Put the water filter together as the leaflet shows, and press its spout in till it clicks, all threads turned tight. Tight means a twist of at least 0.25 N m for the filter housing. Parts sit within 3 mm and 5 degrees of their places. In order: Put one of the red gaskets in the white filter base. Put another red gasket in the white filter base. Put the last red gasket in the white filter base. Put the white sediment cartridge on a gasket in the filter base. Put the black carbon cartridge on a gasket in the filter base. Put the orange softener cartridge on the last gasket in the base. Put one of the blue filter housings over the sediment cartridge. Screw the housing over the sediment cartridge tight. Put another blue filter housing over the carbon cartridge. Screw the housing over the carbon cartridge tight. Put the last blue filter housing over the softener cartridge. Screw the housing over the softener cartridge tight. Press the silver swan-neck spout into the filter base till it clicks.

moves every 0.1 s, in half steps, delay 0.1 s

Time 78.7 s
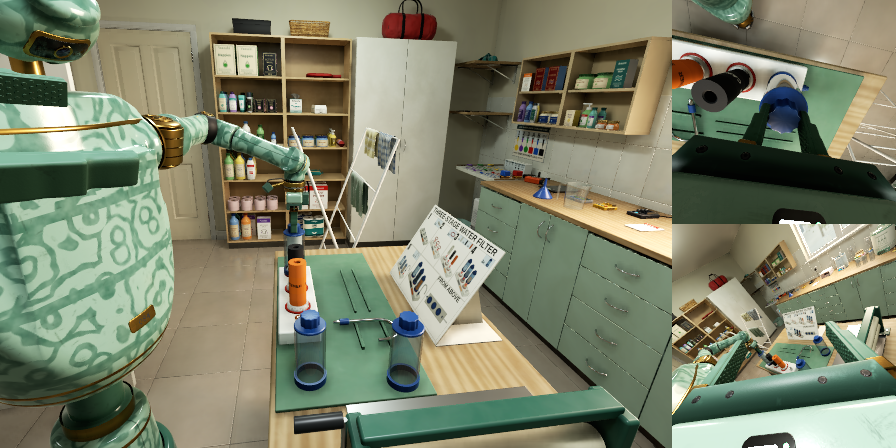C519 R458505314563507578571536440110e377555259 L469599520499600500499500600039e401522527

L501500498496602502500e497508500
L501500498496600502500
L501500498493600502500
L501500498495602504500e502510501
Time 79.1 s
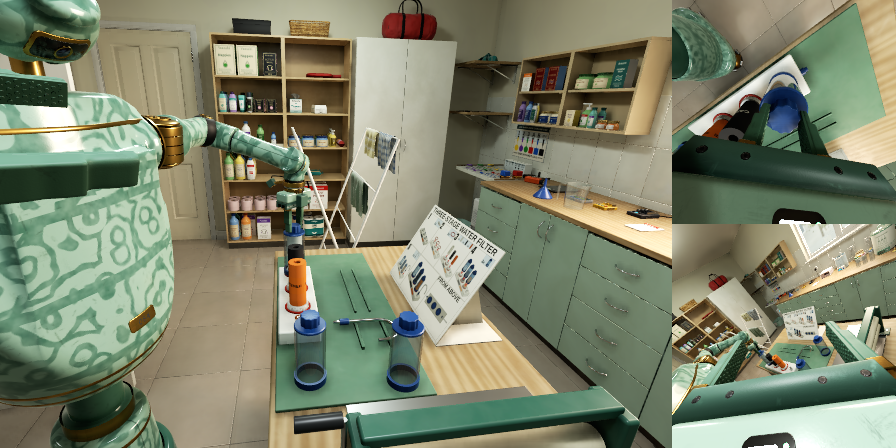C519 R458505314562507578571536440110e377555259 L469599521500600501575500566039e400523527

L501500498495602504500
L501500498494602505500
L500500497494600505500e504508501
L500500497496600505500
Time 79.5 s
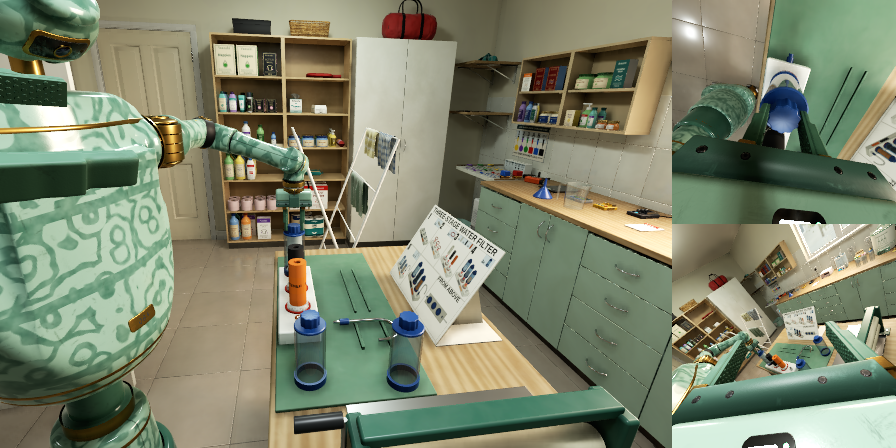C519 R458505314563507578571536440110e377555259 L469599521500600500600500504039e399525527

L501500498496602505500
Re499500502 L501500498496602505500e506510499
L501500498498600503500
L501500498498600503500
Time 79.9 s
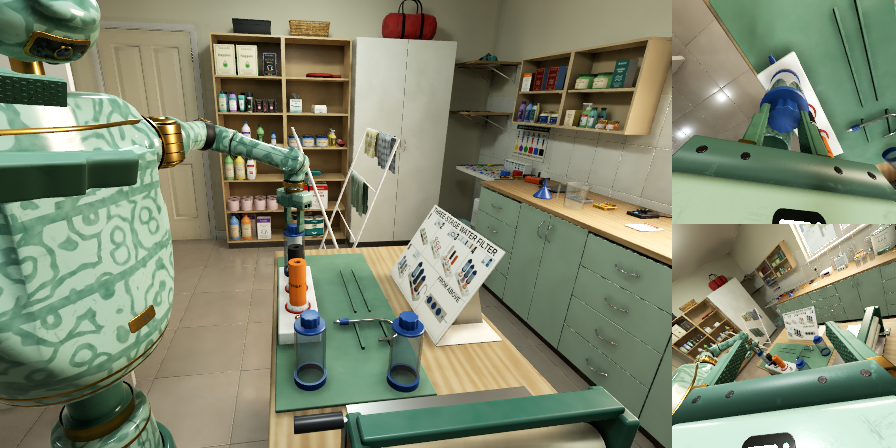C519 R458505314563507578571536440110e377555259 L469599521500600499575500434039e399527527

L501500498498596503490e501510498
L502500497499568502500
L502500497499538502500
L501500498499524502500
